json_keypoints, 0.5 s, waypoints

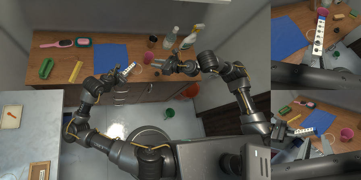R 560 135 251, 50 62 -61, 75 -66 -6, 29. L 553 299 125, 55 -55 -63, -71 -70 0, 20. Camera 163 394 952, 32 -17 -93, -9 -98 15
{"right": {"points": [500.8, 60.4, 324.1, 541.9, 151.1, 252.9, 578.7, 119.1, 250.1]}, "left": {"points": [487.5, 365.5, 200.7, 538.7, 285.1, 125.1, 567.1, 313.2, 125.1]}}

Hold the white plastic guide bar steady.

{"right": {"points": [517.6, 101.4, 299.1, 564.0, 182.1, 219.5, 598.4, 147.4, 219.4]}, "left": {"points": [542.0, 284.0, 201.1, 585.0, 200.7, 125.6, 601.9, 211.9, 125.6]}}
